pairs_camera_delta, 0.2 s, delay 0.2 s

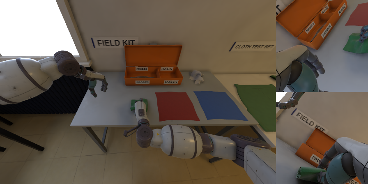R 6 100 711, -1 -3 100, -1 -100 -3, 0, tips 22 51 152, 31 69 155, 6 67 152. L -249 -2 642, -7 79 61, -50 50 -70, 49, tips 22 -23 153, 30 -92 155, 6 -93 155. Base. Head 0 45. Camera 1448, 0 -71 -71

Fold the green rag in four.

R: position x=-1 y=+38 z=-21 rotation rx=+1.7 ry=+0.1 rz=-0.1 thumb thumb_x=+2 thumb_y=+18 thumb_z=-7 index index_x=-1 index_y=-16 index_z=-6 middle middle_x=+0 middle_y=-3 middle_z=-1 | L: position x=+0 y=+1 z=+0 grip=+1 thumb thumb_x=+0 thumb_y=+0 thumb_z=+0 index index_x=+0 index_y=+0 index_z=+0 middle middle_x=+0 middle_y=+0 middle_z=+0 | base forward=+0 left=+0 turn_left=+0.0
